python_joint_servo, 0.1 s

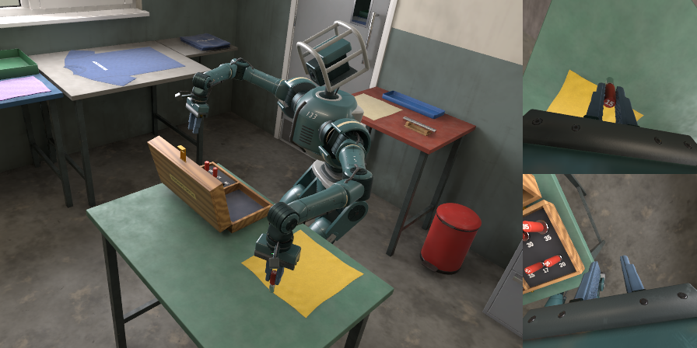R joints 103 52 -95 99 -86 86 -148, 504 -245 160, 17 4 -98, 26 -97 0, 34. L joints 110 67 -112 50 -82 92 -151, 460 621 138, 0 0 -100, 74 -68 0, 17. Torso joints 318. Base. Camera 842 1371 988, -33 -78 -53, -94 33 10
right.servo_j([1.801, 0.907, -1.651, 1.734, -1.510, 1.501, -2.576])
right.gripper.move(0.034)
left.servo_j([1.912, 1.170, -1.952, 0.866, -1.425, 1.608, -2.642])
left.gripper.move(0.017)
torso.move(0.318)
base.move(0.000, 0.000, 0.000)

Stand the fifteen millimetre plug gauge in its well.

left.servo_j([2.035, 1.235, -2.004, 1.117, -1.438, 1.646, -2.492])
left.gripper.move(0.009)
